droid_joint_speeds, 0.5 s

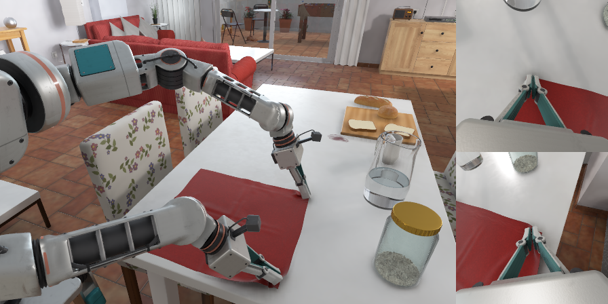R joints 91 -19 -90 36 -139 51 23, 792 213 771, 59 36 -72, 52 -86 -1, 4. L joints -67 135 53 55 123 -52 -156, 805 544 770, 42 3 -91, 7 -100 0, 2. Torso joints 178. Camera 876 -242 1341, -34 80 -49, 92 38 -1

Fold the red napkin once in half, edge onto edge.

[0.05, 0.08, -0.02, 0.19, -0.05, 0.08, 0.09, 1.00, 0.09, -0.06, -0.04, 0.13, -0.06, 0.00, 0.07, 1.00, 0.000]
